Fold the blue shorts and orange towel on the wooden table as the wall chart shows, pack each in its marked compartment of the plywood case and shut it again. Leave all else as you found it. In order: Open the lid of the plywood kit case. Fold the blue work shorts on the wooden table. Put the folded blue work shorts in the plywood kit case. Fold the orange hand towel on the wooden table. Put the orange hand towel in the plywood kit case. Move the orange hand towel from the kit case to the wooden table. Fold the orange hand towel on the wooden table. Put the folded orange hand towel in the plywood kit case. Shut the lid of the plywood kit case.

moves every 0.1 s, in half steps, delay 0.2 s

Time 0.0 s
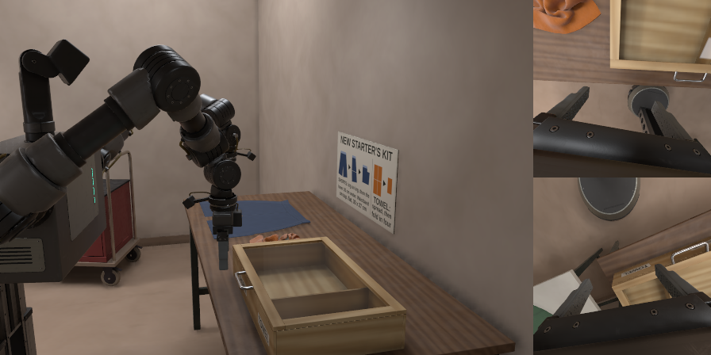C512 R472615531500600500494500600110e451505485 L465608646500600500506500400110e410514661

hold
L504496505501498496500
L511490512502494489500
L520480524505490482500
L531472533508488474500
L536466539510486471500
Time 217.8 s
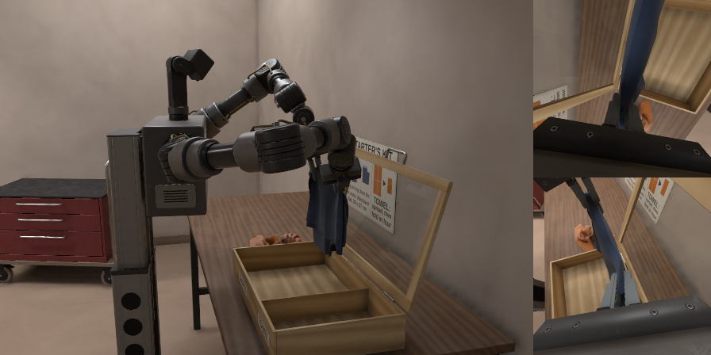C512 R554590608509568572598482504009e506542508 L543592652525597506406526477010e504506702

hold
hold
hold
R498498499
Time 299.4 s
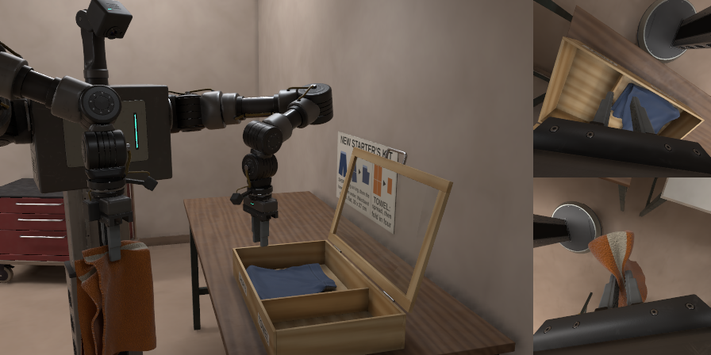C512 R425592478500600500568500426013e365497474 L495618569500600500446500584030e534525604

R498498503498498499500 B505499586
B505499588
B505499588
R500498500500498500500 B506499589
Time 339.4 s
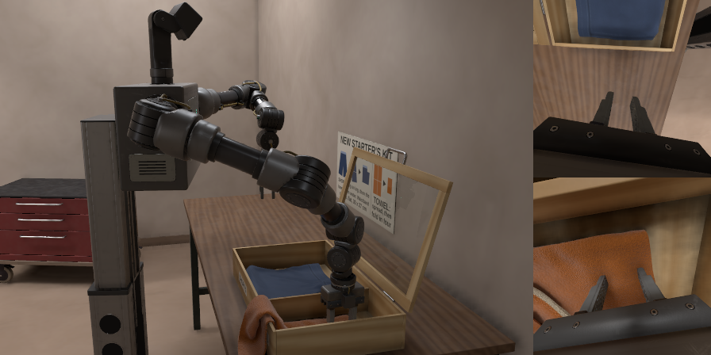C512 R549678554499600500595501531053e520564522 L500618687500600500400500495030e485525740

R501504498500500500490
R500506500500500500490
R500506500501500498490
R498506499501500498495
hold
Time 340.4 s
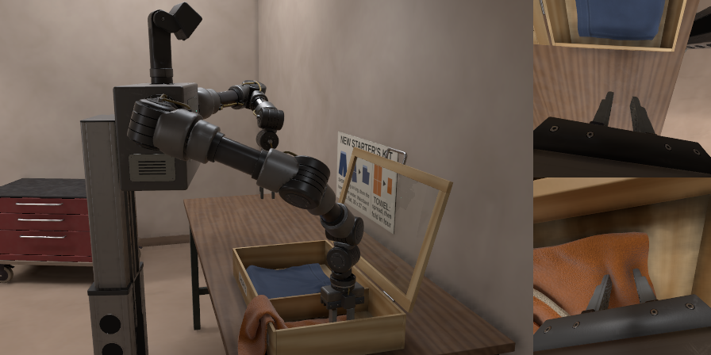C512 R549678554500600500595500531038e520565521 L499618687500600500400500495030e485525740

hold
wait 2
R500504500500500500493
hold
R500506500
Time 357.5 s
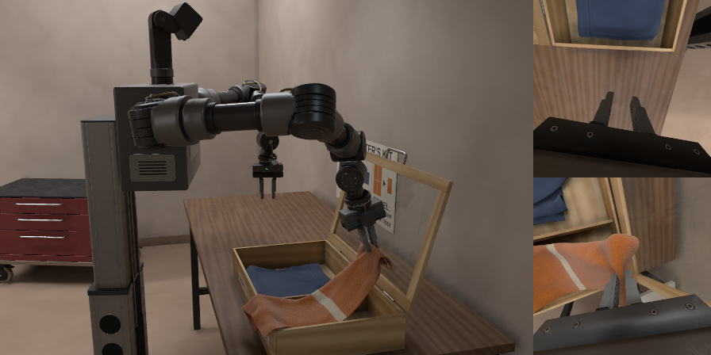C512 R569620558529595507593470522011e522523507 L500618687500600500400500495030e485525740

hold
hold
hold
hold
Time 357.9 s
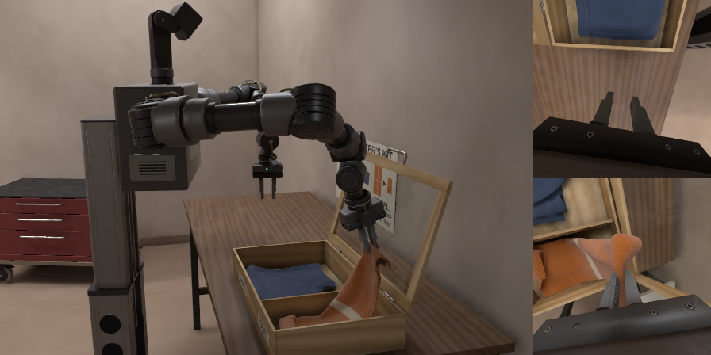C512 R569620558529595507593470522011e522523507 L500618687500600500400500495030e485525740

hold
hold
hold
hold
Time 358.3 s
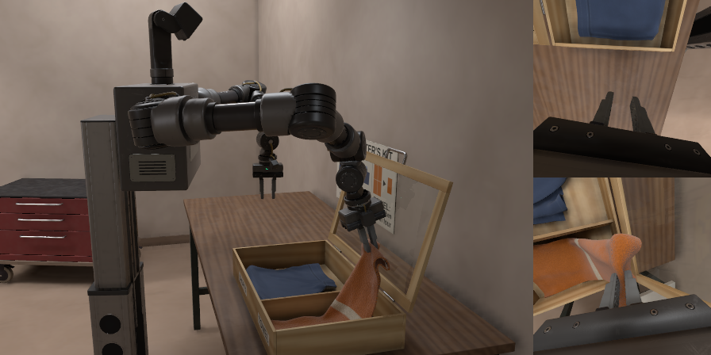C512 R569620558529595507593470522011e522523507 L500618687500600500400500495030e485525740

hold
hold
hold
hold
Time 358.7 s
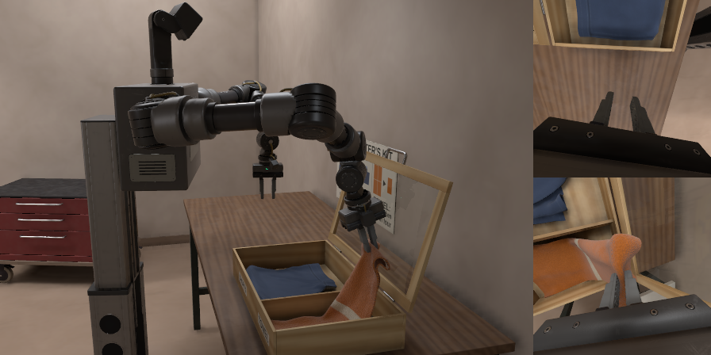C512 R569620558529595507593470522011e522523507 L500618687500600500400500495030e485525740

hold
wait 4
R494486498
R488470496499500504500
R481450496498500506500
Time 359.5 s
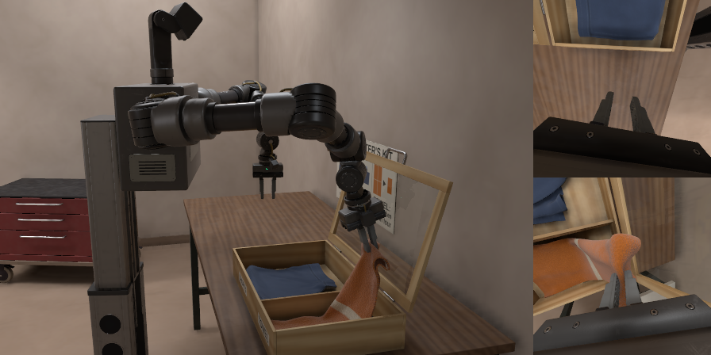C512 R569620558529595507593470522011e522523507 L500618687500600500400500495030e485525740

R476440496498500511500
R473432496498500511500
R475430495498500511500
R475432495498500511500e487446501
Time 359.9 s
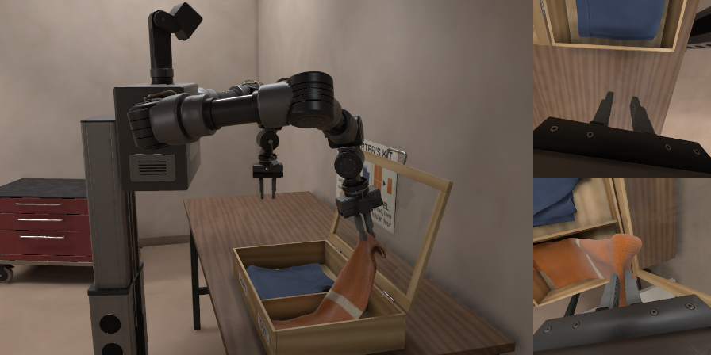C512 R565610557525597506594474522011e521517505 L500618687500600500400500495030e485525740

R473432493498500511500
R472432495498500511500
R472430495496500512500
R471432497496500512500
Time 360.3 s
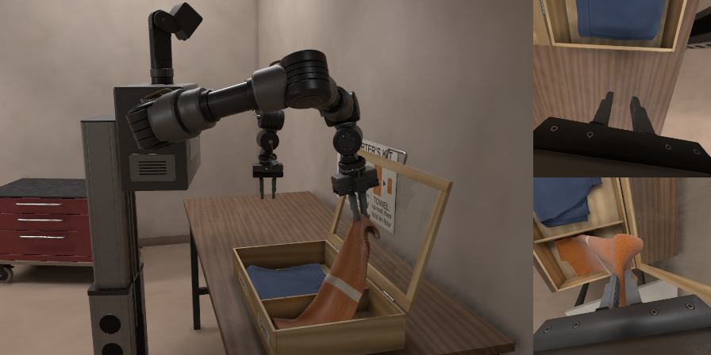C512 R560596556519598505595481523011e518506504 L500618687500600500400500495030e485525740

R470432498496500512500
R466436501498500511500
R463436501498500511500
R461436500496500512500e475440512
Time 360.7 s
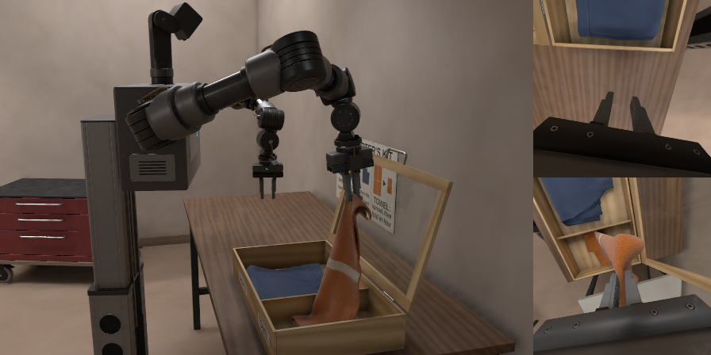C512 R554582556511599503597489523011e515497504 L500618687500600500400500495030e485525740

R461436500496500512500e471436517
R460434502496500512500e469436517
R462436503498500513500e467440516
R463436504498500513500e468444519
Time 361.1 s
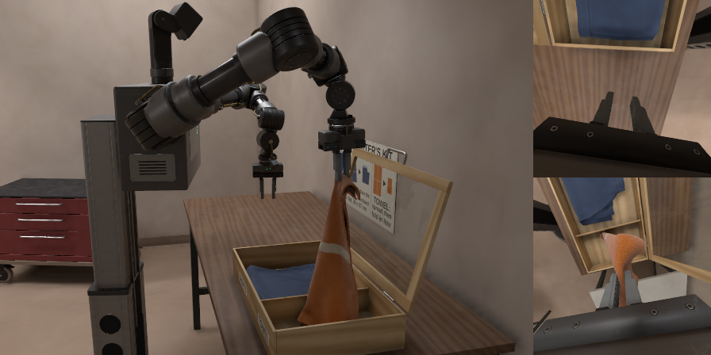C512 R546570556504600501597496523012e510486506 L500618686500600500400500495030e485525740

R467436506496500512500e471452521
R469434510496500512500e467448531
R474432513496500512500e467446538
R476430517498500511500e468452539
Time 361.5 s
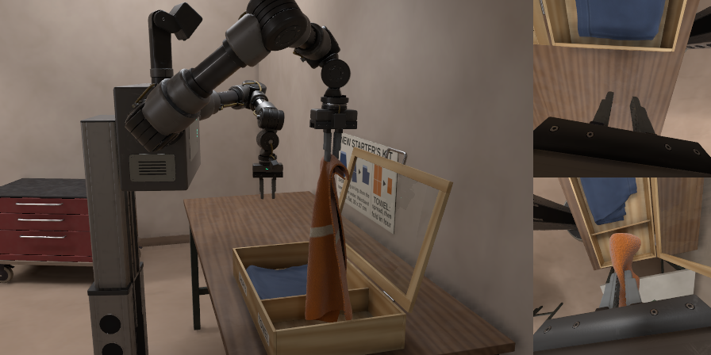C512 R539557557496600499597504523012e504475509 L500618686500600500400500495030e485525740

R477432518498500511500e468454543
R483444515499500509500e468458543
R488460511498502506500e474468533
R492480504499500504500
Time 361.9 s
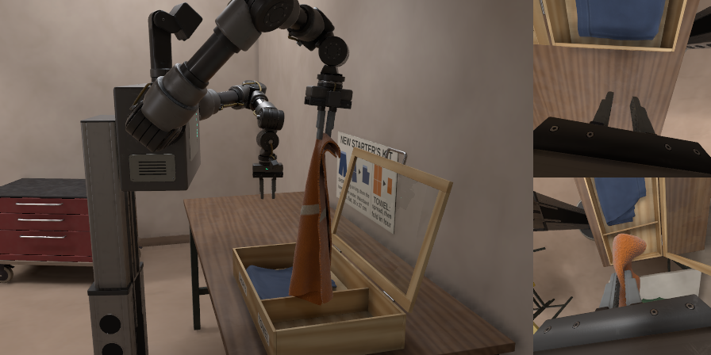C512 R534543560488599497597512523012e497465516 L500618687500600500400500495030e485525740

R497492501
hold
hold
hold
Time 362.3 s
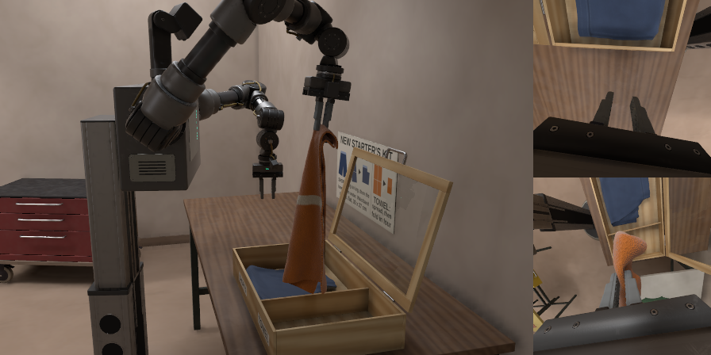C512 R533539561486599497596514523012e494461521 L500618687500600500400500495030e485525740

hold
hold
hold
hold
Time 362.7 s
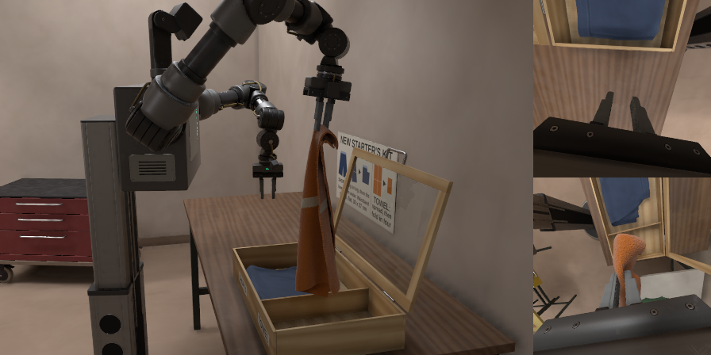C512 R533540561486599497596514523012e494461521 L500618687500600500400500495030e485525740

hold
hold
hold
hold
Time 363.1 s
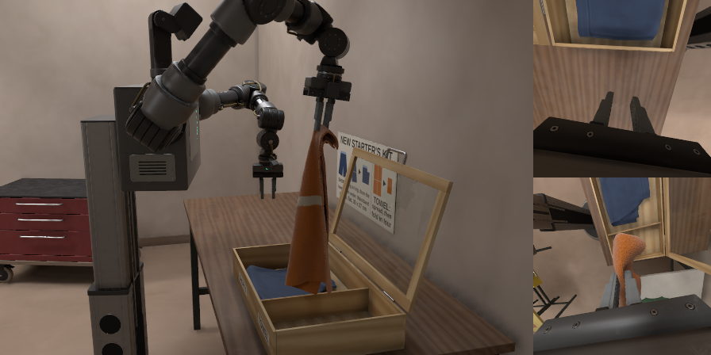C512 R533540561486599497596514523012e494461521 L500618687500600500400500495030e485525740

hold
hold
hold
hold
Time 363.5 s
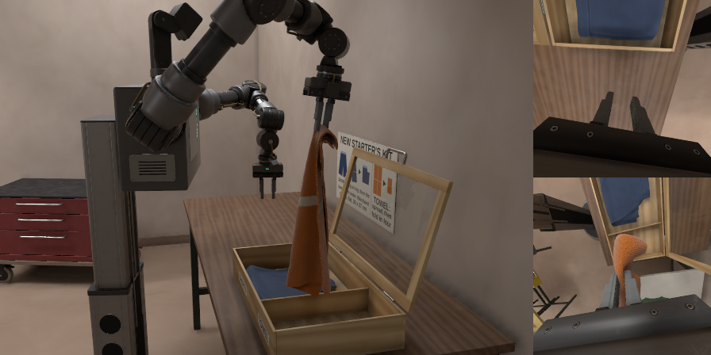C512 R533540561486599497596514523012e494461521 L500618687500600500400500495030e485525740

hold
hold
hold
hold
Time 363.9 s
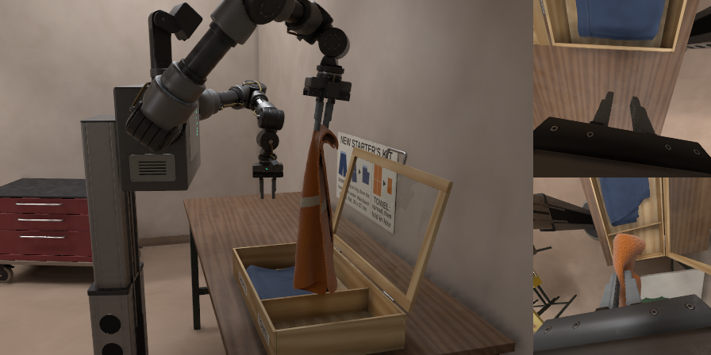C512 R533540561486599497596514523012e494461521 L500618687500600500400500495030e485525740

hold
hold
hold
hold
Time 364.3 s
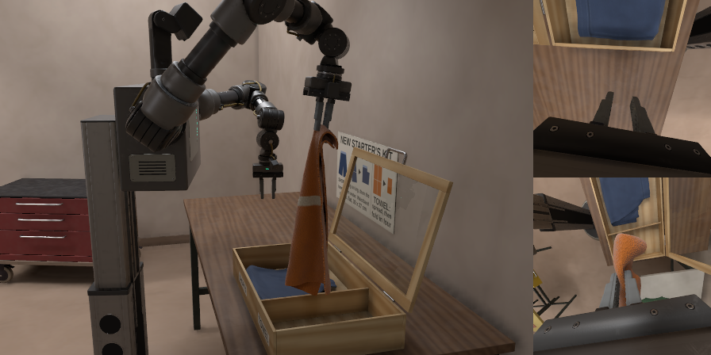C512 R533540561486599497596514523012e494461521 L500618687500600500400500495030e485525740

hold
hold
hold
hold
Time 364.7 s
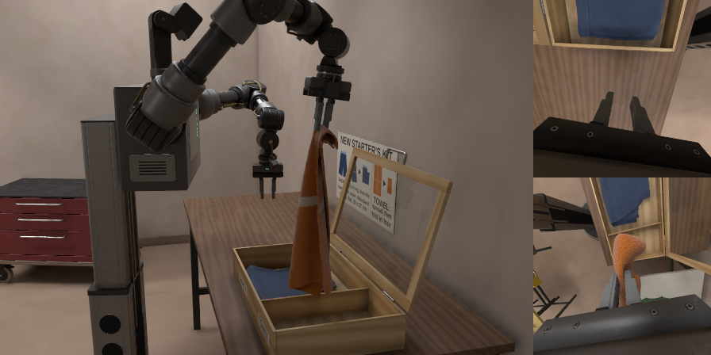C512 R533540561486599497596514523012e494461521 L500618687500600500400500495030e485525740

hold
hold
hold
hold
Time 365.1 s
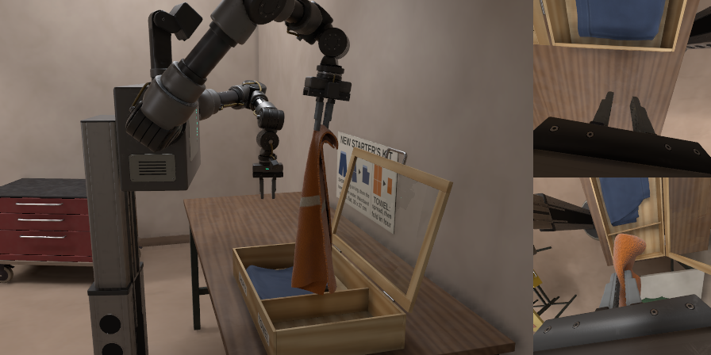C512 R533540561486599497596514523012e494461521 L500618687500600500400500495030e485525740

R498498511
R494498523
R491498538
R489498548
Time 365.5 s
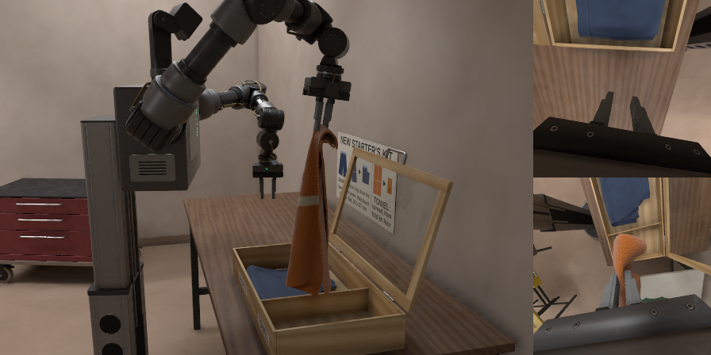C512 R533539562486599497596514523012e494461521 L500618686500600500400500495030e485525740

R487498554
R487498554
R488498553
R488498553
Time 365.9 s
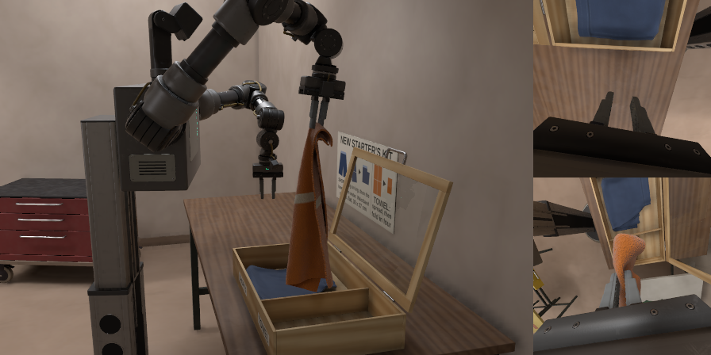C512 R531539572486599497596514523012e495461526 L500618687500600500400500495030e485525740

R485498553
R485498553
R488498553
R488498553
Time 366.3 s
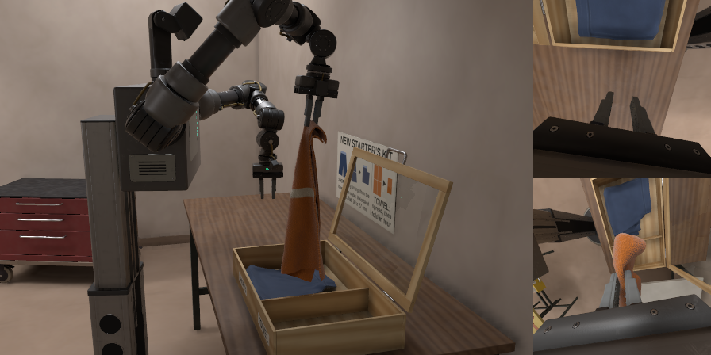C512 R528539582486599497596514523012e496462534 L500618687500600500400500495030e485525740

R488498553
R488498553
R486498551
R486498551
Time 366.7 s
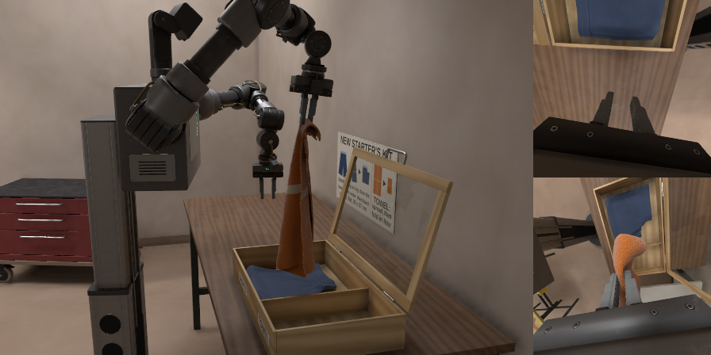C512 R525539594486599497596514523012e496462544 L500618687500600500400500495030e485525740

R489498544
R493498532
R497498515
R498498503
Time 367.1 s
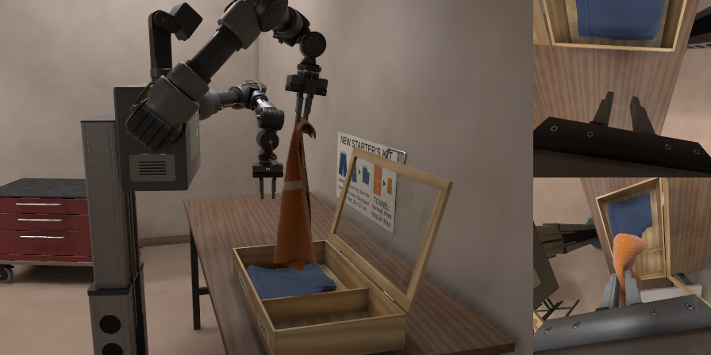C512 R523538602486599497596514523012e495463550 L500618687500600500400500495030e485525740

hold
R499500497
hold
hold
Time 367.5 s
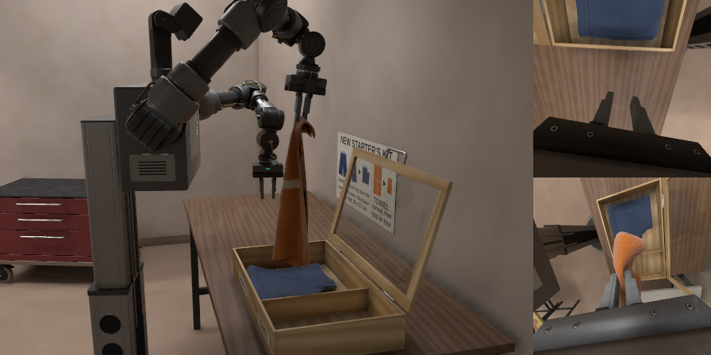C512 R523538604486599497596514523012e495463551 L500618687500600500400500495030e485525740

hold
hold
hold
hold
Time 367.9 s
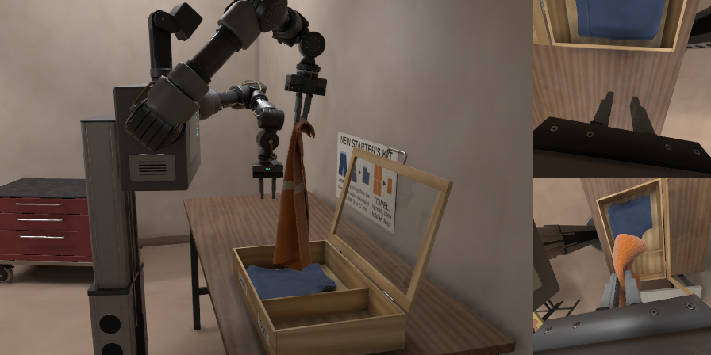C512 R523538604486599497596514523012e495463551 L500618687500600500400500495030e485525740

hold
hold
hold
hold
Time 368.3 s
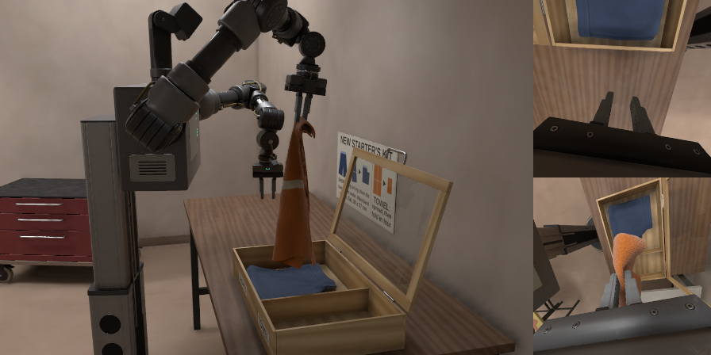C512 R523538604486599497596514523012e495463551 L500618687500600500400500495030e485525740

hold
hold
hold
hold
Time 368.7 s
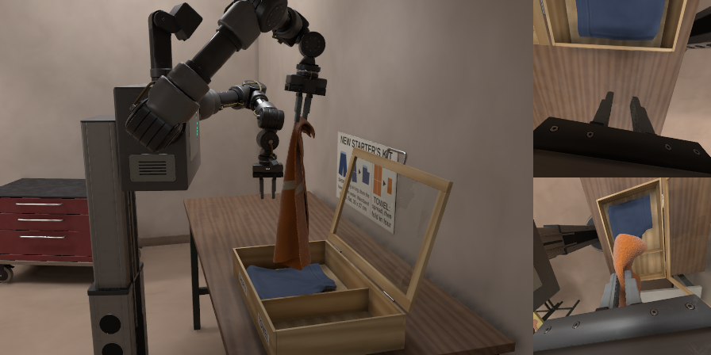C512 R523538604486599497596514523012e495463551 L500618687500600500400500495030e485525740

hold
hold
hold
hold
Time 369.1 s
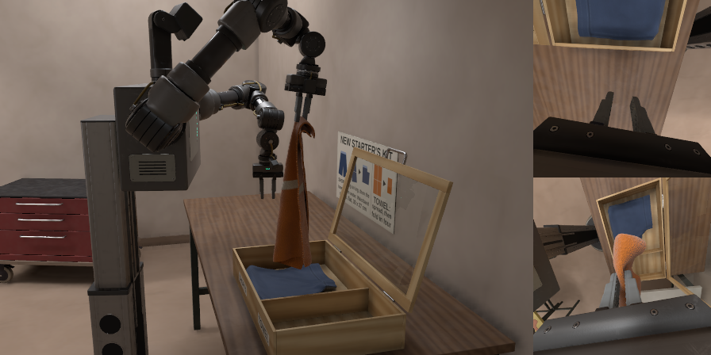C512 R523538604486599497596514523012e495463551 L500618687500600500400500495030e485525740

hold
hold
hold
hold
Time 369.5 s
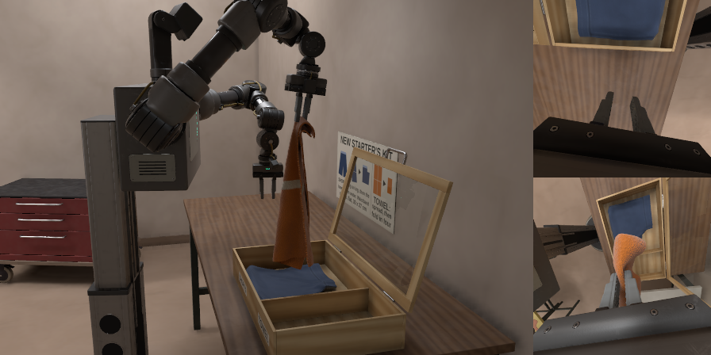C512 R523538604486599497596514523012e495463551 L500618687500600500400500495030e485525740

hold
hold
hold
hold
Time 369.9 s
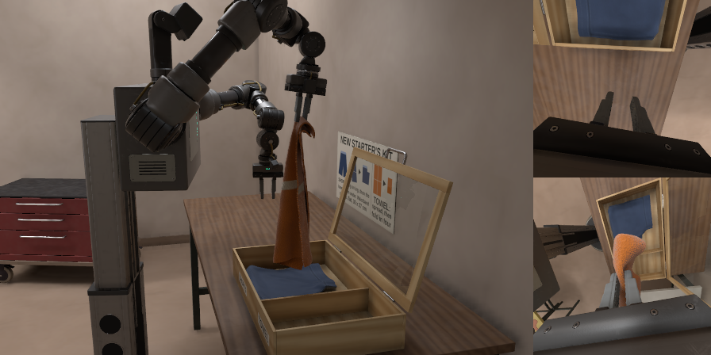C512 R523538604486599497596514523012e495463551 L500618687500600500400500495030e485525740

hold
hold
hold
hold
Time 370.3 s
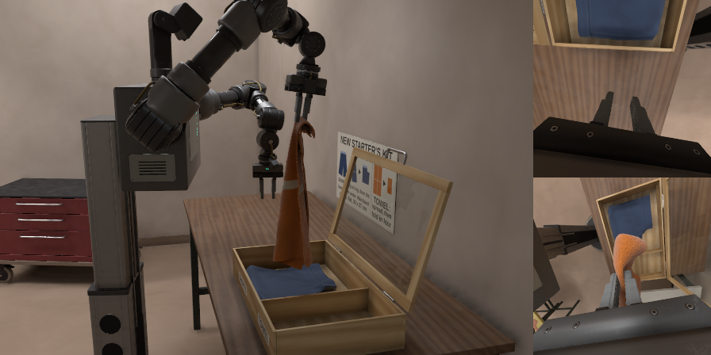C512 R523538604486599497596514523012e495463551 L500618687500600500400500495030e485525740

hold
hold
hold
hold
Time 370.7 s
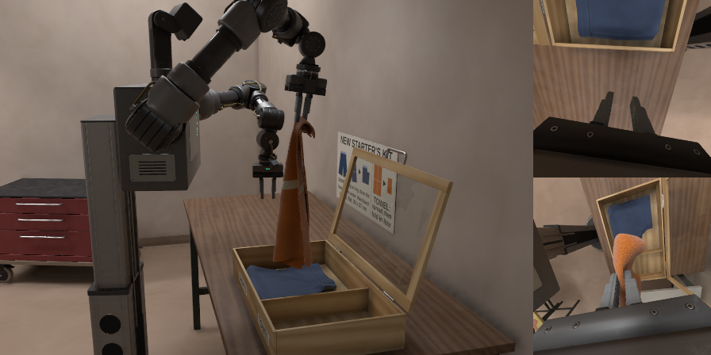C512 R523538604486599497596514523012e495463551 L500618687500600500400500495030e485525740

hold
hold
hold
B496500500
B484500500
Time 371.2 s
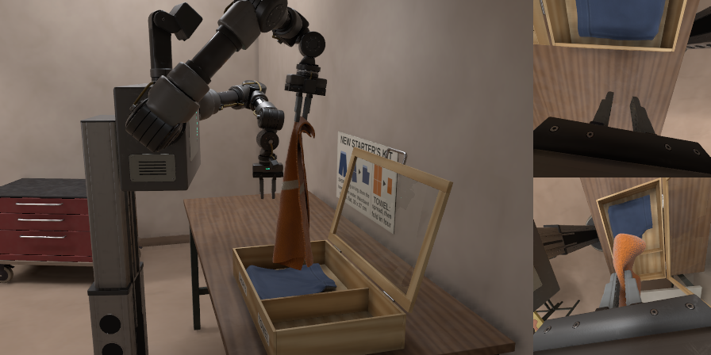C512 R523538604486599497596514523012e495463551 L500618687500600500400500495030e485525740

B468500500
B455500500
B448500500
B450500500
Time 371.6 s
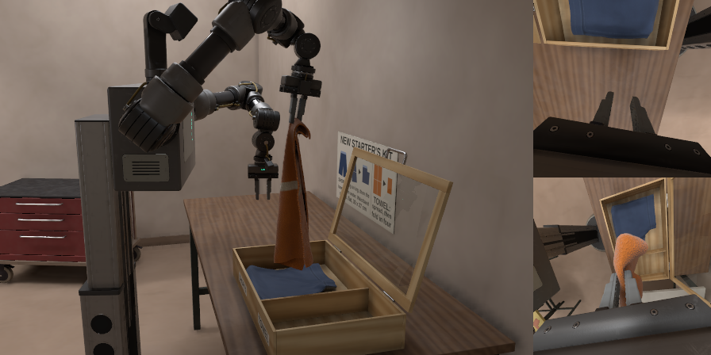C512 R517539603485599497596515523012e489463551 L493619686499600500400499495030e478525740

B460500500
B475500500
hold
hold
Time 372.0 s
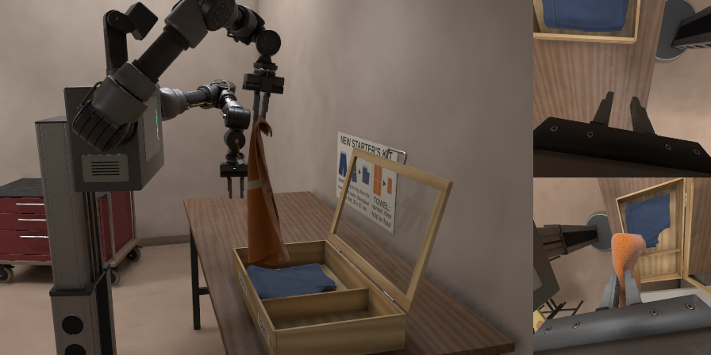C512 R491537603487599497596513523012e468463551 L469617686501600500400501495030e458525739

hold
hold
hold
hold
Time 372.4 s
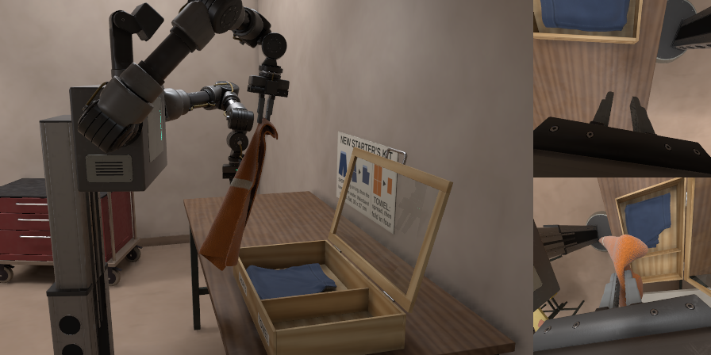C512 R496539603485599497596515523012e466463550 L472619686499600500400499495030e456525739

hold
hold
hold
hold
